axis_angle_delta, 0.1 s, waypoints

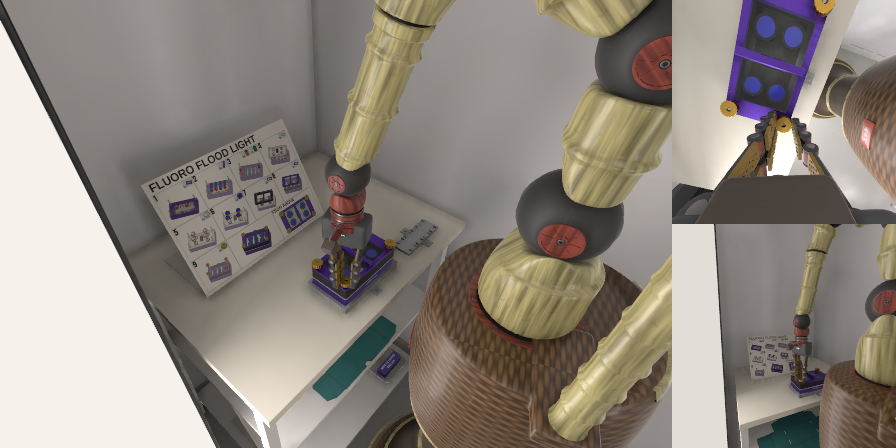R 371 -43 101, -1 0 -100, -100 -1 1, 23. Base. Camera 166 514 775, 29 -70 -66, -93 -38 0

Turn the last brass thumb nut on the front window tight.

position: 0.1 0.0 0.0; rotation: -0.01 0.00 -1.00 26.3; gripper: 3.3
base: 0.0 -0.1 0.0
